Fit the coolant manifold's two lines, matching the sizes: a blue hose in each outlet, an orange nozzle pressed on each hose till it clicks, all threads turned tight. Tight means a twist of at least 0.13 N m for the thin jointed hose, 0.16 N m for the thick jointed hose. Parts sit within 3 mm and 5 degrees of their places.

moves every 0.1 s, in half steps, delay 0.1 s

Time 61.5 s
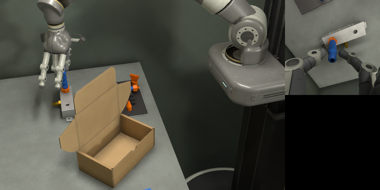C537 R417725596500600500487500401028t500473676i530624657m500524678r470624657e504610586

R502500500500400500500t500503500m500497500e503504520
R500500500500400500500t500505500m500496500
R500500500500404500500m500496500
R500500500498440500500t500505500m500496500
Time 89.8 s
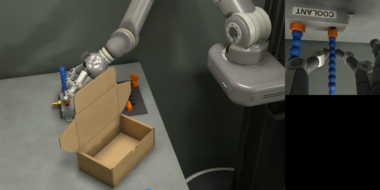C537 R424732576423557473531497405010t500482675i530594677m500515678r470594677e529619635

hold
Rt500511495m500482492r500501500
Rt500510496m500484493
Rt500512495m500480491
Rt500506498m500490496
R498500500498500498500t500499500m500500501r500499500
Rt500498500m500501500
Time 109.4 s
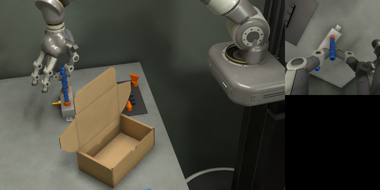C537 R421714575500600499422500437010t500482675i530596675m500516677r470599674e509602566

R498498504500602500500
R500500504500602500500
R500500504502602500500
R500500504502602500500
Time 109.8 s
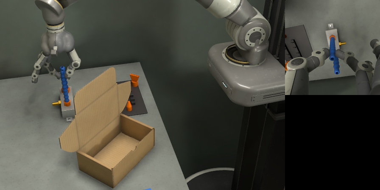C537 R421714575500600499401500512010t500482675i530595676m500516677r470595676e509603558

R502500504500602500500
R502500504500602500500
R502500504500602498500
R502500504500602498500
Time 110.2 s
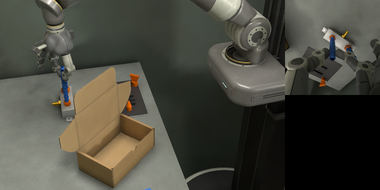C537 R421714575500600500439500580010t500482675i530594676m500516677r470595676e508606551

R504500504500602500500e495520460
R504500504500602500500
R504500502500602498500
R504500502500602498500
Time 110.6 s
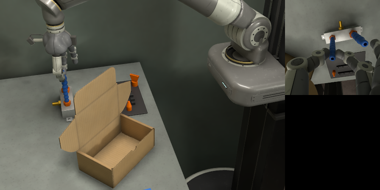C537 R421714575500600500514500599010t500482675i530594676m500515677r470595676e507610543

R506500502500604498500
R508500498500604500500m500466481
R510500494500604500500
R510500492500598498500t500523489m500469483
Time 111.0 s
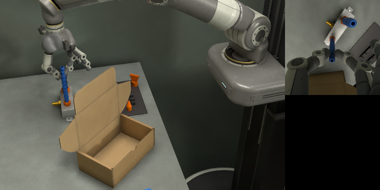C537 R420715576499600500581500559007t500483675i530594676m500513677r470595676e506616535

R506498486498562498500t500521490m500472485
R506498482498522500500t500519492m500475487
Rt500516493m500477488
R505498480t500514493m500480489
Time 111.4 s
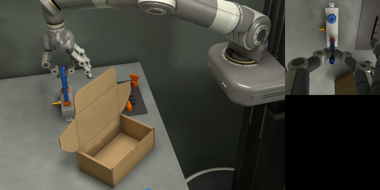C537 R421715578500600501599500514002t500486674i530594676m500510676r470595676e505621530

Rt500511495m500484492
Rt500504498m500494497
R504498482496496498500t500499500m500501500
R504498482496494498500t500498500m500502500
R502500482498490500500t500498500m500503500
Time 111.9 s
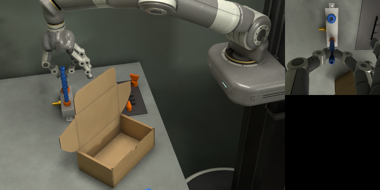C537 R421715578500600501599500514004t500484675i530594676m500511676r470595676e505620531

R502502484500460500500t500498499m500502499
R502502492500422500500t500496500i500513493m500505500r500514493
R502502500498406498500t500495500i500520489m500505500r500517491
R502500504498404498500t500501500i500528482m500498500r500527482
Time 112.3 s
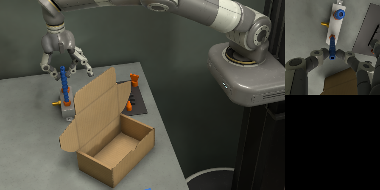C537 R421714575500600500589500545015t500479675i530597675m500518677r470597675e506617533

R500500502500404500500t500513496i500515490m500480493r500515490e503476530
R500500500500408502500t500524490i500499500m500465483r500501499
R502500500500442500500t500527488i500492506m500464480r500492506
Ri500492506m500464480
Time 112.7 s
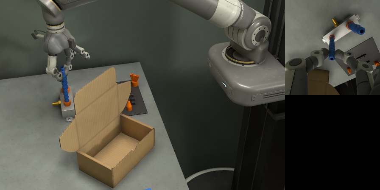C537 R421715575500600500536500593011t500480675i530618662m500514676r470619662e507611540

R504498498i500492505r500492505
R504500498500508500500t500526488i500492505r500492505
R504500500500530500500i500492505r500492505
R504498500500554500500i500492505r500492505
